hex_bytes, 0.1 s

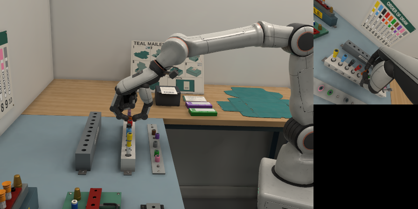R -68 411 988, -4 100 3, -100 -4 -7, 2, tips 24 50 154, 26 82 157, 9 64 89, -14 61 80, -31 59 72. Camera 514, 2 33 94, 100 -6 0

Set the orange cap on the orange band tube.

7FD805803800800800F88800800800800800800800800800800800800800800800
